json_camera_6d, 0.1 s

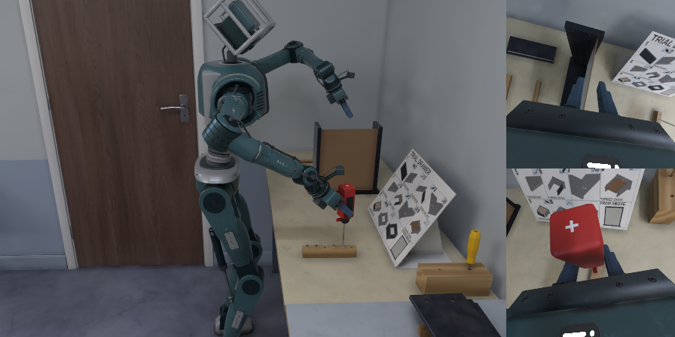R 296 132 1453, 68 54 50, 36 35 -87, 42. L 395 -226 1853, 53 79 32, 2 36 -93, 26. Base. Camera 829, -1 -93 -36
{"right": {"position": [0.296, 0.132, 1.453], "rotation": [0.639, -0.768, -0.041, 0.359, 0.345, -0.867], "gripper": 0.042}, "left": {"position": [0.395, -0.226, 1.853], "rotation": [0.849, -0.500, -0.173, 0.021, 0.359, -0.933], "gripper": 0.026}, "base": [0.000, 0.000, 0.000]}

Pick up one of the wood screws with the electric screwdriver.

{"right": {"position": [0.295, 0.135, 1.453], "rotation": [0.641, -0.766, -0.041, 0.359, 0.346, -0.867], "gripper": 0.032}, "left": {"position": [0.395, -0.226, 1.853], "rotation": [0.849, -0.499, -0.173, 0.021, 0.359, -0.933], "gripper": 0.026}, "base": [0.000, 0.000, 0.000]}
